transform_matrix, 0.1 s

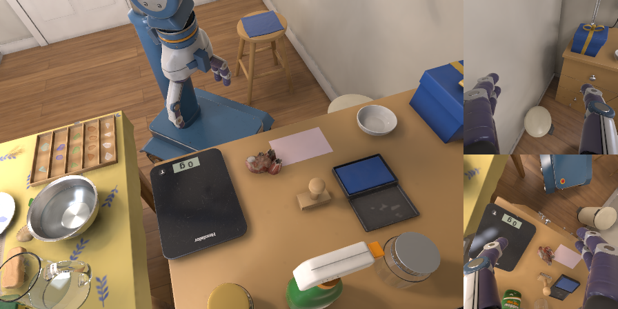R 445 -434 166, -5 10 -99, 17 98 9, 111, tips 0 -63 146, 12 65 147, -12 65 147. L 629 230 188, 82 -20 -53, -31 -94 -12, 126, tips 0 75 145, 12 -74 147, -12 -74 147. Camera 731 -732 556, -35 44 -82, 87 49 -11
right matrix: -0.984 0.171 -0.049 0.445 0.165 0.981 0.099 -0.434 0.065 0.089 -0.994 0.166; gripper: 0.111; thumb: 0.000 -0.063 0.146; index: 0.012 0.065 0.147; middle: -0.012 0.065 0.147
left matrix: 0.476 -0.308 0.824 0.629 -0.258 -0.944 -0.204 0.230 0.841 -0.115 -0.529 0.188; gripper: 0.126; thumb: 0.000 0.075 0.145; index: 0.012 -0.074 0.147; middle: -0.012 -0.074 0.147

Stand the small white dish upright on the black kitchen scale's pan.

right matrix: -0.912 0.411 0.012 0.477 0.402 0.886 0.233 -0.398 0.085 0.217 -0.972 0.166; gripper: 0.108; thumb: 0.000 -0.064 0.145; index: 0.012 0.061 0.147; middle: -0.012 0.061 0.147
left matrix: 0.476 -0.307 0.824 0.630 -0.257 -0.945 -0.204 0.230 0.841 -0.115 -0.528 0.188
